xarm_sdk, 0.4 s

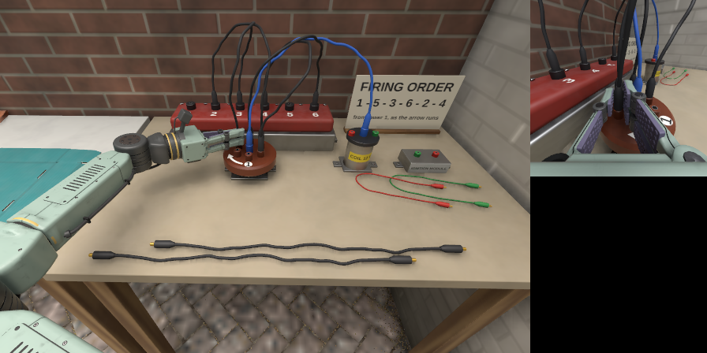R 824 116 953, 53 -84 -10, -84 -54 0, 14. Base. Camera 241 5 1308, 76 4 -65, 6 -100 0
arm.set_servo_cartesian([824.2, 116.2, 952.8, -179.1, -84.0, -58.5])
arm.set_gripper_position(101)
base.move(0.0, 0.0, 0.0)

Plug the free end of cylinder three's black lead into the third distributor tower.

arm.set_servo_cartesian([824.1, 116.3, 955.7, -181.5, -84.5, -56.0])
arm.set_gripper_position(208)
base.move(0.0, -0.1, 0.0)
